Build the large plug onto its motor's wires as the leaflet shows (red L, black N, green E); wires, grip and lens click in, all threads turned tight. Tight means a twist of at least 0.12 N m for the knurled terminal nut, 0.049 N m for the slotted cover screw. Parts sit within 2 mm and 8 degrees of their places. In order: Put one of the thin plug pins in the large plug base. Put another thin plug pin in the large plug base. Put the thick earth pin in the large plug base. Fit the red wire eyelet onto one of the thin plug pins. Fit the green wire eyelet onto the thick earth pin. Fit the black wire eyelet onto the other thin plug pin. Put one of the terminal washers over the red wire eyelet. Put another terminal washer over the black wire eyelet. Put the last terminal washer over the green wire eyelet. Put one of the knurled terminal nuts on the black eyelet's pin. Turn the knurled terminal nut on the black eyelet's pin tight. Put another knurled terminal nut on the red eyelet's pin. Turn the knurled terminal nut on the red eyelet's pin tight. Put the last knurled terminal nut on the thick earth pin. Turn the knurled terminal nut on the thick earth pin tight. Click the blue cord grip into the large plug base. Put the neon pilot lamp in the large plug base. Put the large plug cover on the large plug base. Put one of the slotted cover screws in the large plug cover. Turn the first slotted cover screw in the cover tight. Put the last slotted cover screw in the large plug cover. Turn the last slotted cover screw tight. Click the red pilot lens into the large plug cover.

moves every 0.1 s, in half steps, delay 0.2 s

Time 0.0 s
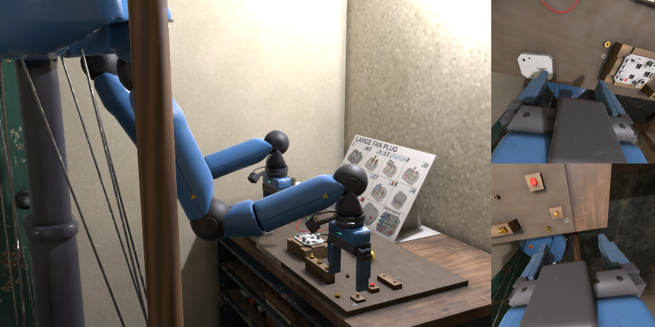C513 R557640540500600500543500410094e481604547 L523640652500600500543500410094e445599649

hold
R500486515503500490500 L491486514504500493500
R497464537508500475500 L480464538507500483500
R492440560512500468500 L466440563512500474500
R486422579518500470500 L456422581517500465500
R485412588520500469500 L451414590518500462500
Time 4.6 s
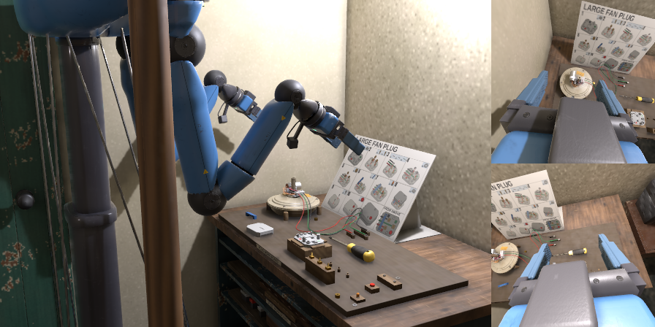C513 R569578609570564531541500409094e477599575 L518578723570564531541500409094e431599676

hold
R487526494487492507460
R474556488473482513460
R464582482462474520460
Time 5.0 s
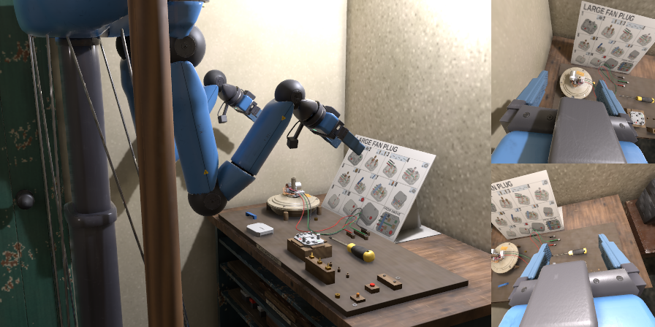C513 R568580609568567531543497410094e477599575 L518577723570564531541500409094e431599676

R455598478454466526460
R449608476453458529460 L500500500
R448610473456456533460
R448606473460456534464
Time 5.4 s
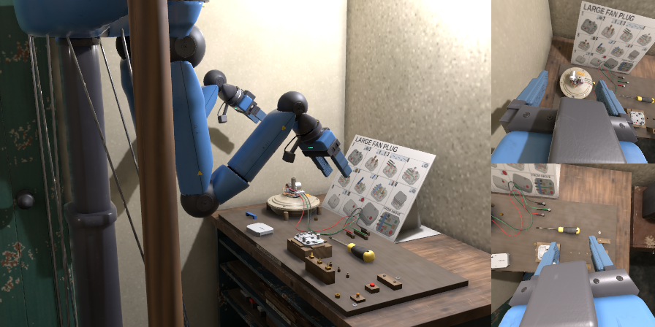C513 R559600604547586521567481428054e471599573 L518577723570564531541500409094e431599676

R451598476465456533500
R460576481475464528500
R471554487483474520500
R486528491490486512500
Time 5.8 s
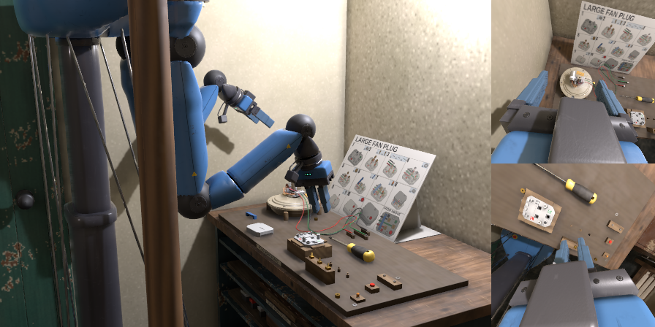C513 R549622599520598508589485458018e468600573 L518577723570564531541500409094e431599676

R495508496
hold
hold
hold
R496526499498500508500
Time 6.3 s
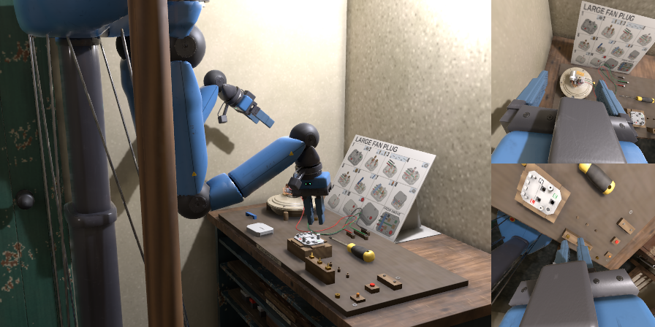C513 R547625598515599505593488464018e468600573 L518577723570564531541500409094e431599676

R492550498495500515500
R490554497494500519500
R490548497494500519500
R494544498496500511500
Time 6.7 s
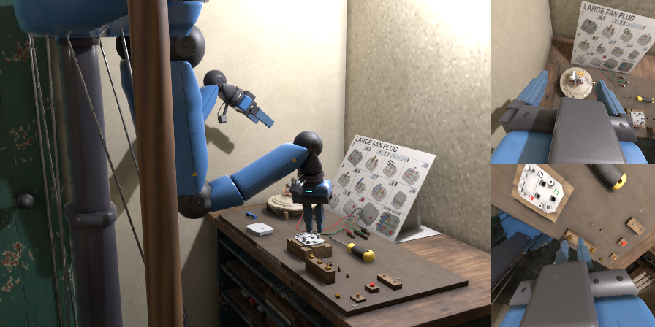C513 R545634598505600502593496464018e470600573 L518577723570564531541500409094e431599676

R496538501
R496522501
hold
hold
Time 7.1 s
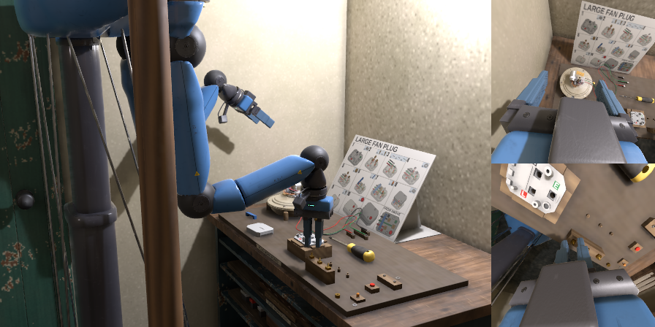C513 R544642598500600500593500464018e470600573 L518577723570564531541500409094e431599676

hold
hold
R501512498
R501522498
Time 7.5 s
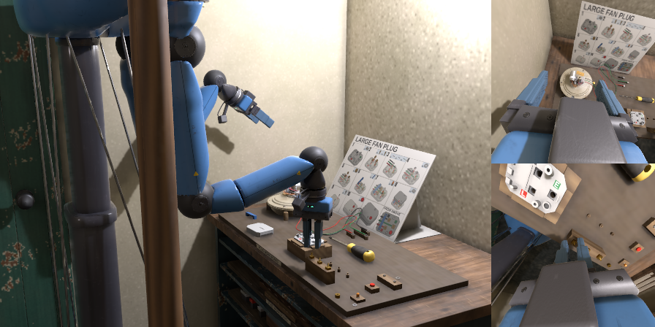C513 R544642598500600500593500464018e470600573 L518577723570564531541500409094e431599676

R498522499
R500518500
R500510500
R500502500
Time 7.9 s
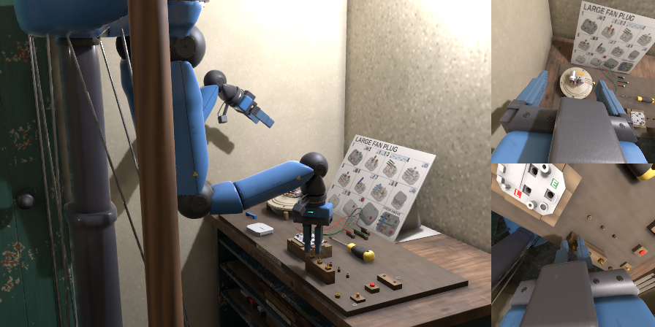C513 R544647598500600500593500464018e469600573 L518577723570564531541500409094e431599676

hold
R500500500500500500482
hold
hold
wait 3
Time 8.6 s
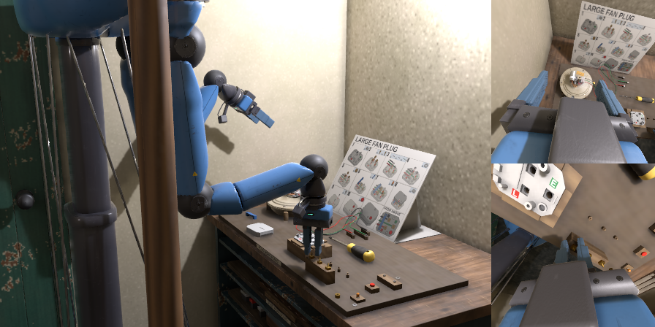C513 R544647598500600500593500464013e469600573 L518577723570564531541500409094e431599676

hold
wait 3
R500488500
R500476500
R500468500
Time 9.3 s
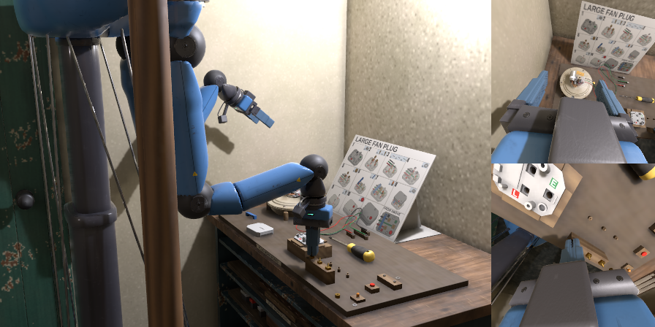C513 R544647598500600500593500464002e469600573 L518577723570564531541500409094e431599676

R501466503
R507468517
R514472536
R524482566
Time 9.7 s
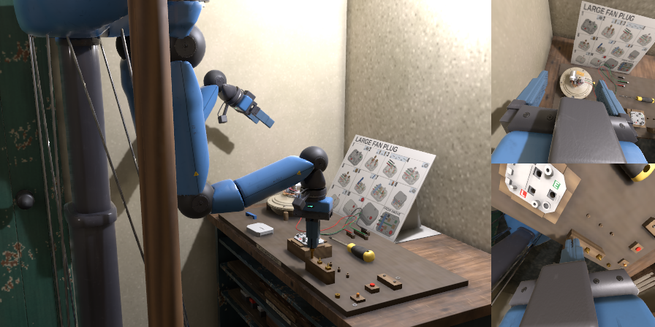C513 R544640598500600500593500464002e471599574 L518577723570564531541500409094e431599676

R526492592
R501500597500500500500
R474502590
R465504567
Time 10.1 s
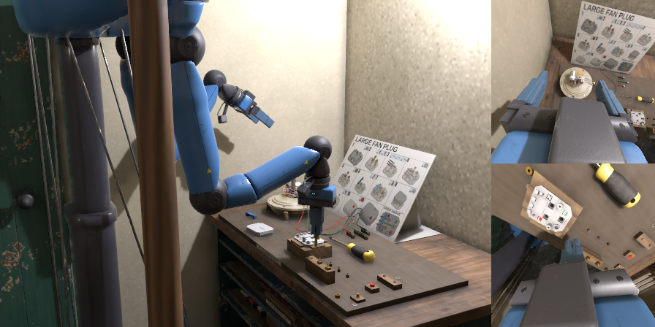C513 R549637614500600500593500464002e480598580 L518577723570564532541500409094e431599676

R469504539
R483504516
R494502505
hold
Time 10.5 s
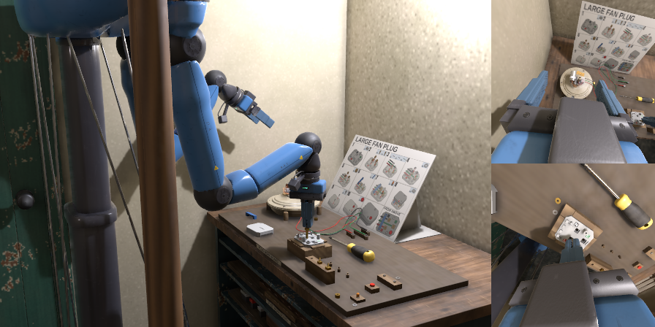C513 R543638627500600500593500464002e479598582 L518577723570564531541500409094e431599676

hold
hold
hold
hold
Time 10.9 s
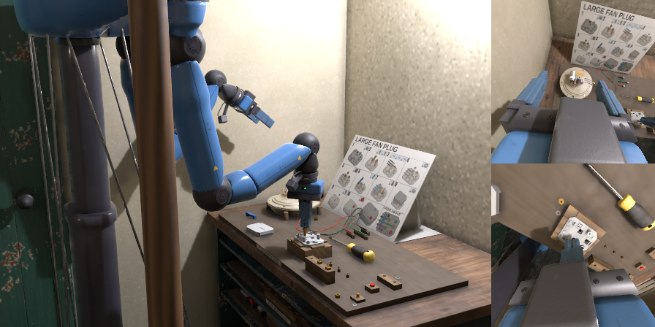C513 R543638627500600500593500464002e479598582 L518577723570564531541500409094e431599676

hold
hold
R501498498
hold
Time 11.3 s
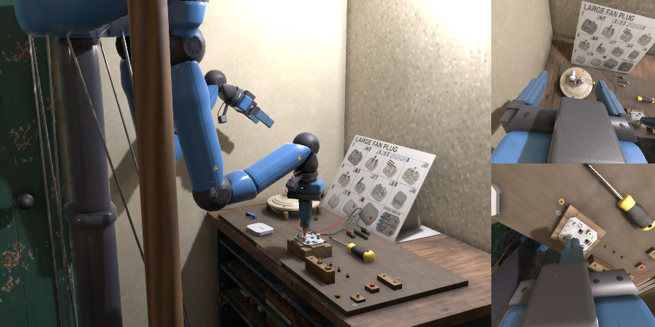C513 R542638627500600500593500464002e479598582 L518577723570564531541500409094e431599676

hold
R498500499
hold
R500502500
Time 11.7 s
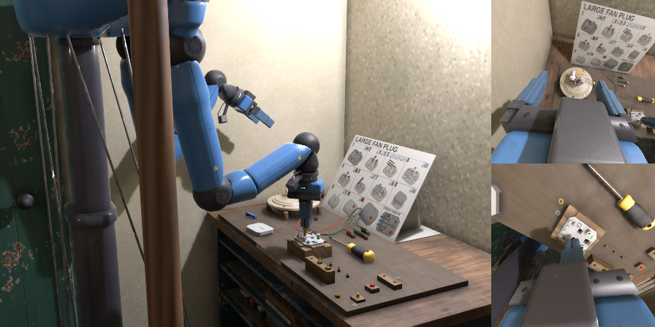C513 R542638627500600500593500464002e479598582 L518577723570564531541500409094e431599676

R500506500502500501500
R500508500
R500510500
R498510499
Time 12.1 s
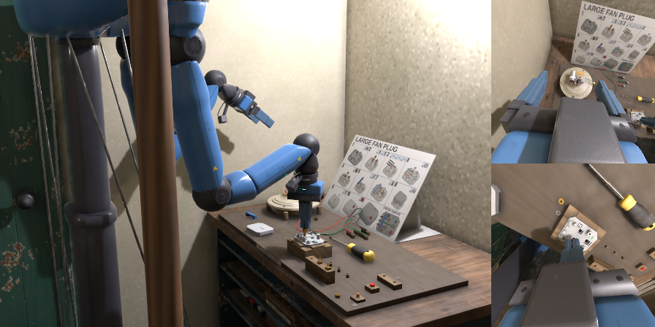C513 R542639627500600501593500464002e479598581 L518577723570564531541500409094e431599676

R498510499
R500510500
R500512500
R500510500
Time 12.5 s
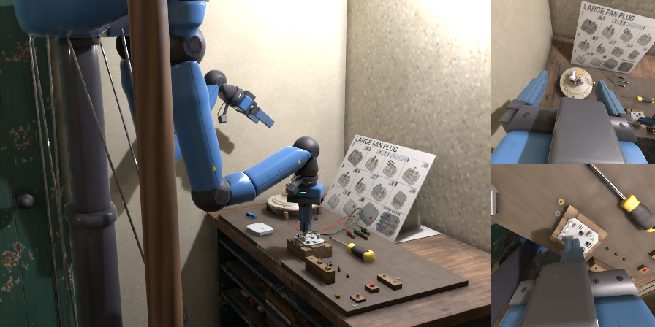C513 R542641627500600501593500464002e478598581 L518577723570564531541500409094e431599676

R500510500
R500510500
R500510500
R500510500
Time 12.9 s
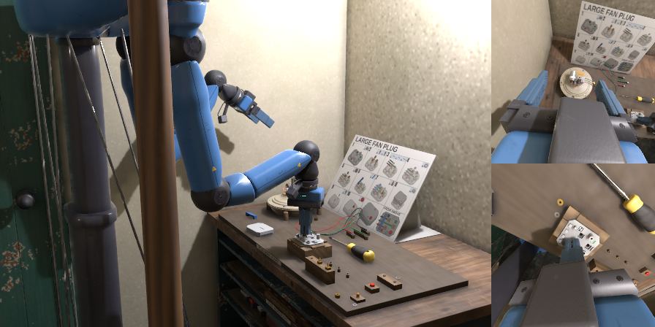C513 R542644627500600501593500464002e478598581 L518577723570564531541500409094e431599676

R500510500
R500508500
hold
hold
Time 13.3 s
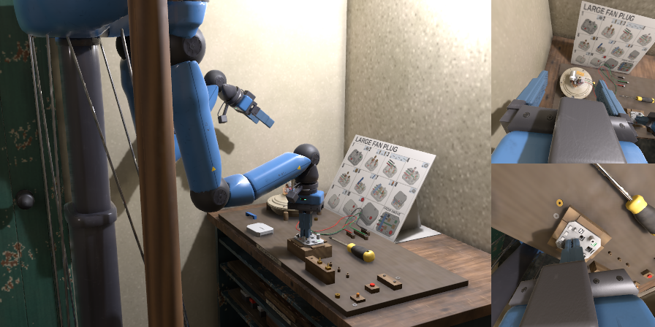C513 R542646627500600501593500464002e478598581 L518577723570564531541500409094e431599676

hold
R498500499500500500510
R498500499502500501506
hold
R501500498
hold
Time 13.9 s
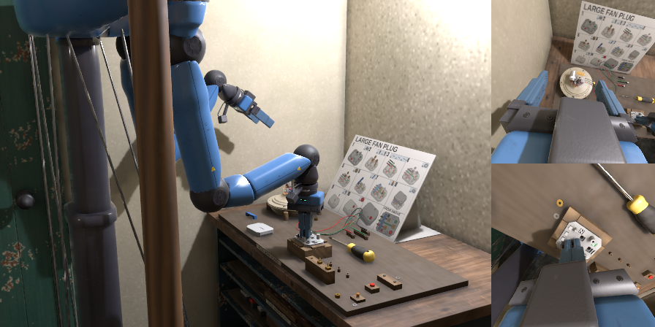C513 R542646627500600502593501464011e478598580 L518577723570564531541500409094e431599676

hold
hold
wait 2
R500486500
R499474497498496499511
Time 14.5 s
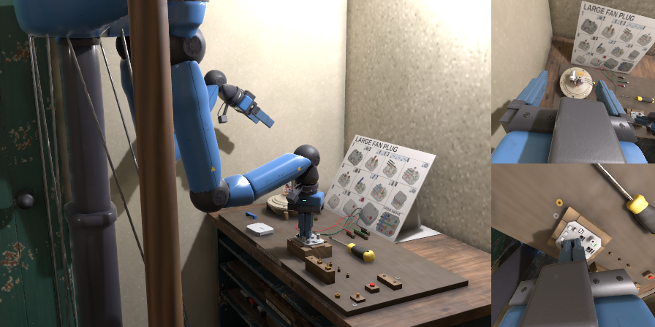C513 R542646627500600502593501464007e478598580 L518577723570564531541500409094e431599676

R501476482499478497500
R504482461501456498500
R504488440500436500500
R505492430498422499500
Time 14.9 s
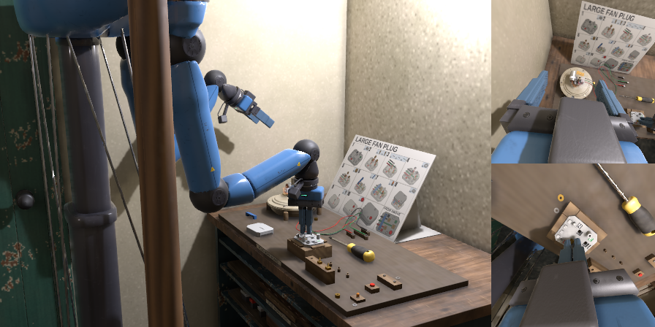C513 R543641622501600501598500481018e477599579 L518577723570564531541500409094e431599676

R506494426498418499500
R506496426498416499500
R505496428498416499500
R505496428498416499500
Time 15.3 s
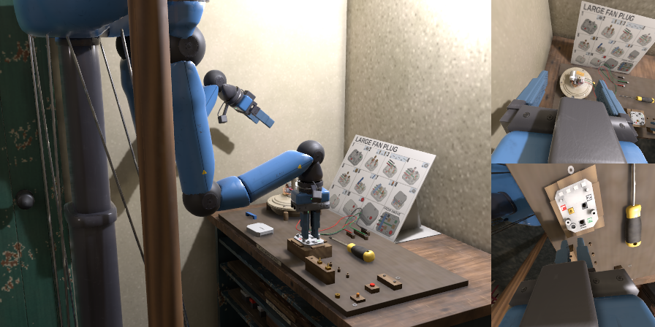C513 R544640607500600501591499541018e473599575 L518577723570564531541500409094e431599676

R506494426498416499500
R505496430498422499500
R503508451498442499500
R503518471498466499500
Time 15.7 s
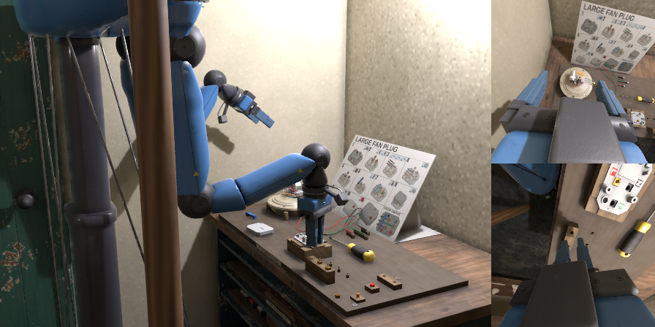C513 R545639591500600501550500587018e470600573 L518577723570564531541500409094e431599676

R502514488498484499500
hold
hold
hold
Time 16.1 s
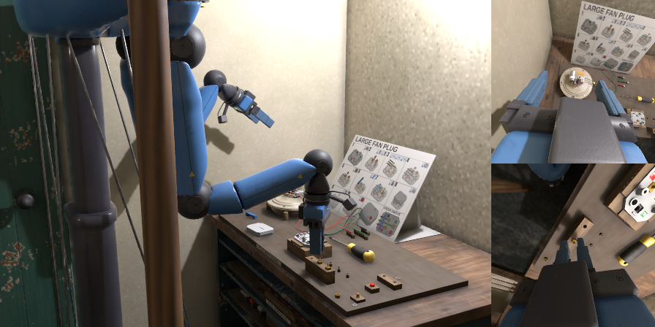C513 R545642587500600500535500594018e469600572 L518577723570564531541500409094e431599676

hold
R498512499
R498524499
R500524500
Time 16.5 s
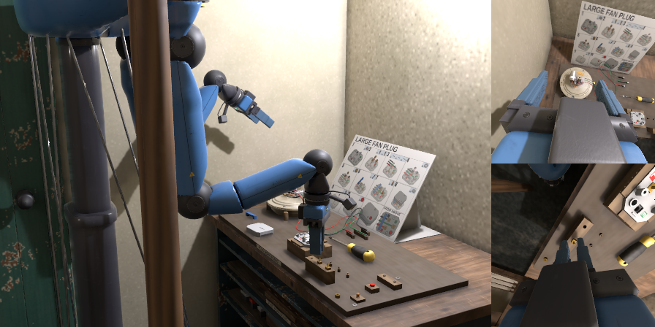C513 R545643587500600500535500593018e468600572 L518577723570564531541500409094e431599676

R500516500
R500508500
hold
R500500500
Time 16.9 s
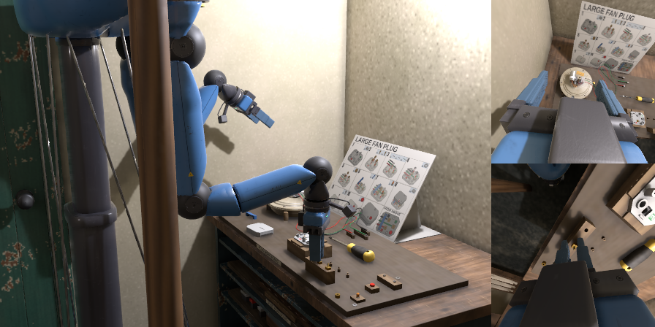C513 R545646587500600500536500593018e468600572 L518577723570564531541500409094e431599676

R500500500500500500482
hold
hold
hold
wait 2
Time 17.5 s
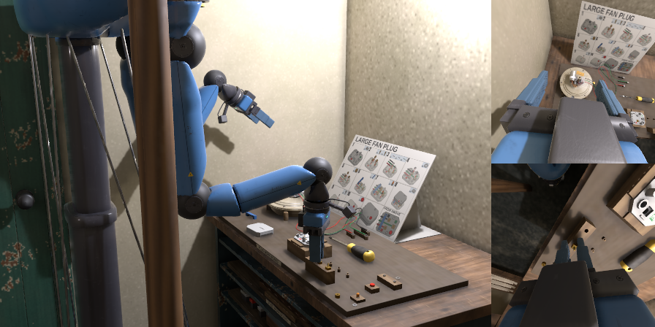C513 R545647587500600500536500593008e468600572 L518577723570564531541500409094e431599676

hold
hold
R500488500
R500476500
R500468500
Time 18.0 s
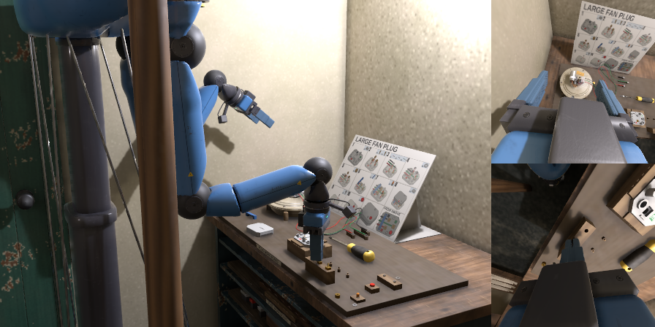C513 R545646587500600500536500593002e468600572 L518577723570564531541500409094e431599676

R501466504
R502468526
R505472552
R511482587
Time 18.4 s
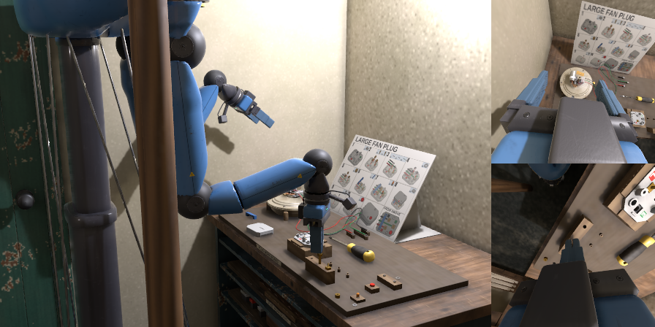C513 R545640588500600500536500593002e470600573 L518577723570564531541500409094e431599676

R511492619
R504498631502500501500
R495502626
R489504597
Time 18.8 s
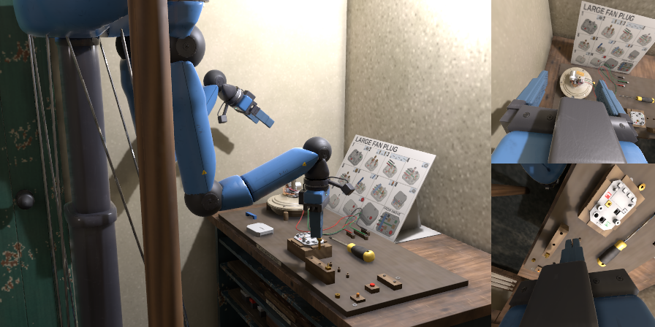C513 R547636609500600499535501593002e479598578 L518577723570564532541500409094e431599676

R487504563
R493504529
hold
R500500500
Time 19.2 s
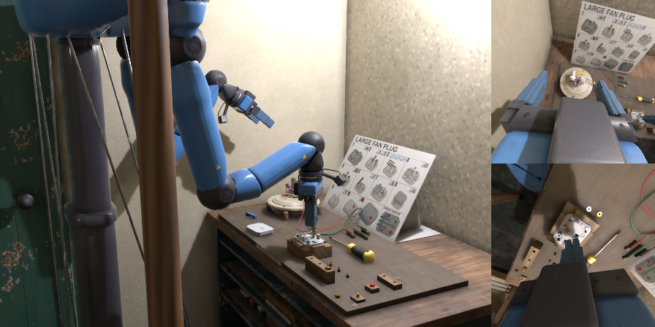C513 R546637627500600499536501593002e482597583 L518578723570564531541500409094e431599676

hold
hold
hold
R500502500
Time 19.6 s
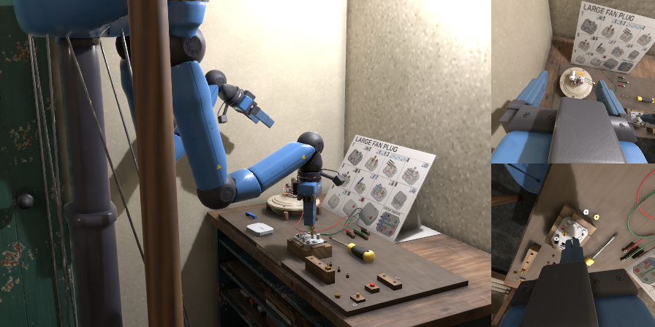C513 R545637628500600500536500593002e482597583 L518577723570564531541500409094e431599676

R500506500
R499510497
R499510497
R500510500
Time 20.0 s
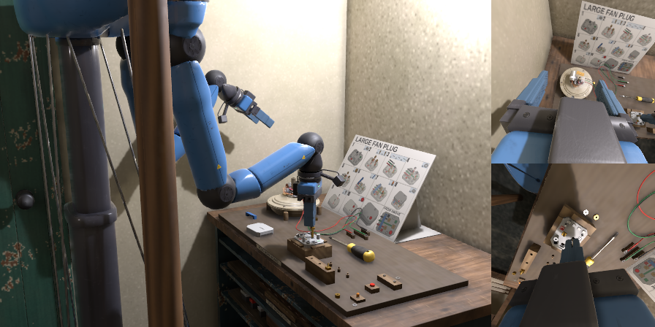C513 R545638628500600500536500593002e482597583 L518577723570564531541500409094e431599676

R499510502
R500510500499500497500
R500510500
R500510500
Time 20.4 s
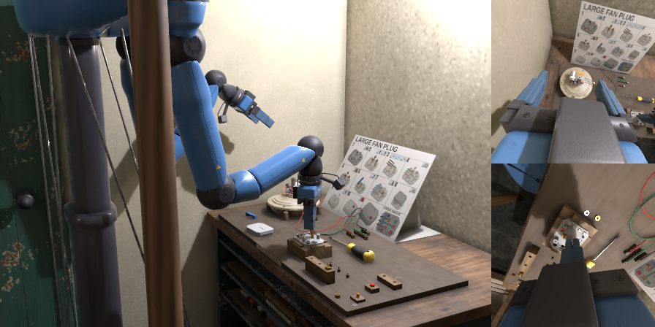C513 R545641628500600500536500593002e481597583 L518577723570564531541500409094e431599676

R500510500
R500512500
R500512500
R500510500
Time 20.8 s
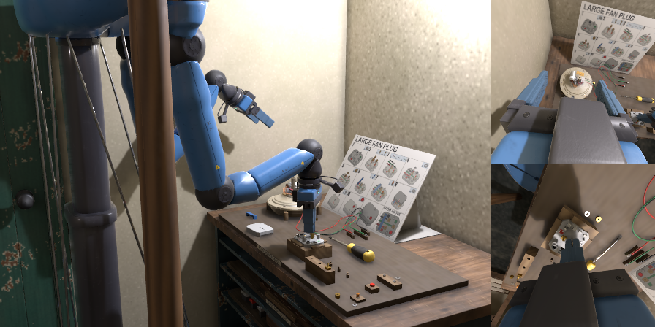C513 R545643628501600499536500593002e481598583 L518577723570564531541500409094e431599676

R500508500
R500506500
R499504497
hold
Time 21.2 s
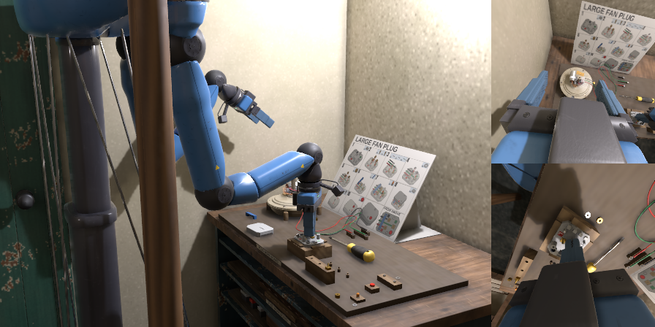C513 R545646628501600499536500593002e480598583 L518577723570564531541500409094e431599676

hold
R500502500
hold
hold
R500500500
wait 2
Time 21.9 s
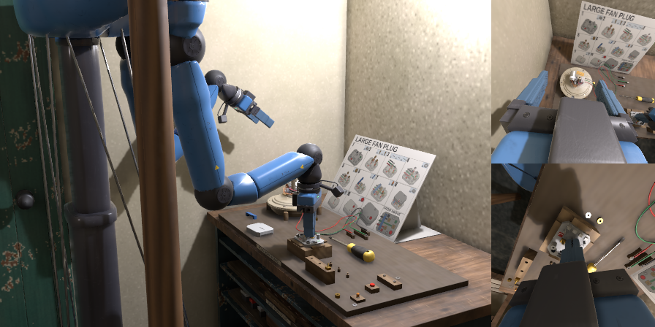C513 R545646628501600499536500593002e480598582 L518577723570564531541500409094e431599676

hold
R500500500500500500510
R500500500500500500506
hold
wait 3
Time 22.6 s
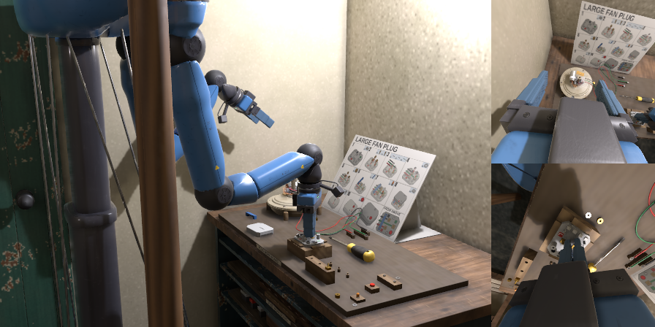C513 R545646628501600499536500593007e480598582 L518577723570564531541500409094e431599676

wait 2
R500488500
R499476496500504500511
R501476484501528498500
R503482470500554494500
R507490458500572492500
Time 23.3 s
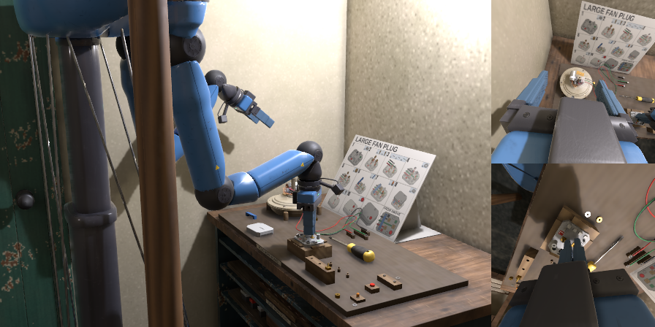C513 R545643628501600499537500593007e481598583 L518577723570564531541500409094e431599676

R507496450501584490500
R508496448501588490500
R508496448504590489500
R509496450506590487500
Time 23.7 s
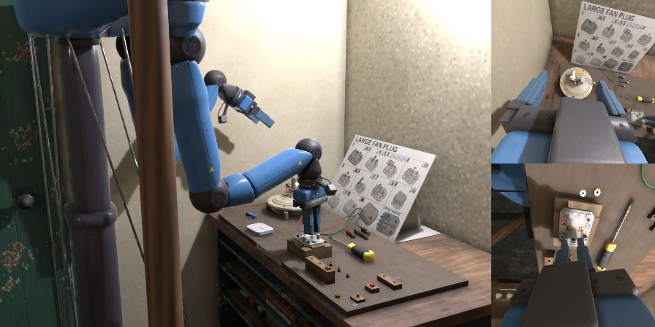C513 R547641618507600498583495556018e475599578 L518577723570564531541500409094e431599676

R508496448506590487500
R508496448508588488500
R508496448510588486500
R508498448511588485500
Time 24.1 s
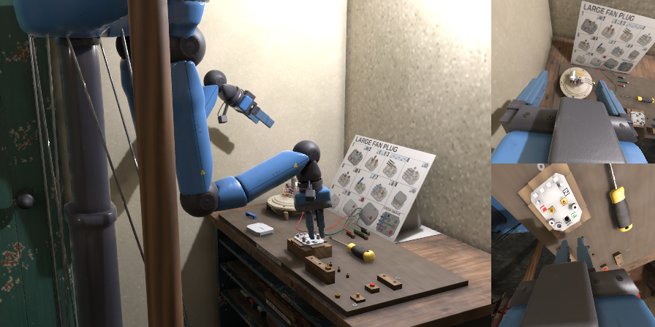C513 R549640606514599495598485490018e470599574 L518577723570564531541500409094e431599676

R509496450513588485500
R509496450515588486500
R508496448515588484500
R508496448516588482500
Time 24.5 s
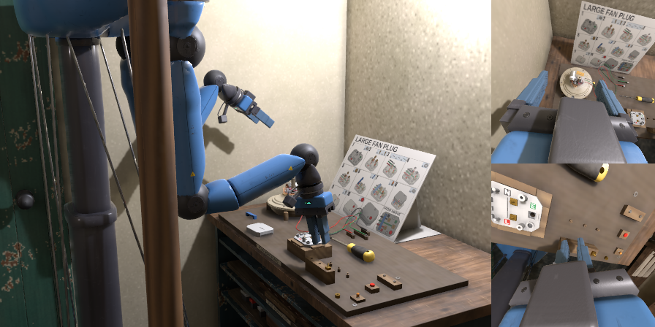C513 R551639595521598493568480429018e465600571 L518577723570564531541500409094e431599676

R507496450518586483500
R507496450520586481500
R509498450522582482500
R505508462517562486500
